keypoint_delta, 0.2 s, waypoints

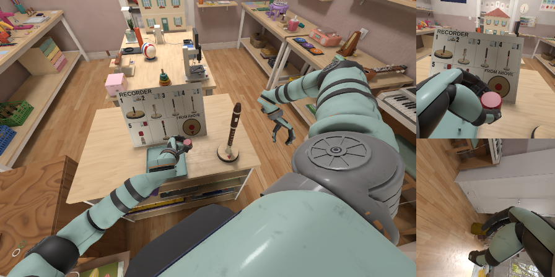R 342 564 409, -10 80 -60, 97 -6 -25, 41, tips 12 13 104, 18 66 105, 3 66 105. L -84 516 361, 59 64 49, 64 0 -77, 28, tips 13 -18 104, 18 -58 105, 3 -59 105. Base. Head -33 52. Camera 1498, 1 80 60, 100 -1 0

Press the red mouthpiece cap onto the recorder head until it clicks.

R500500500495500502504500500t500500500i500500500m500500499 L529450511492500509512500487t501484496i499510497m501506498 B501500501 E502498
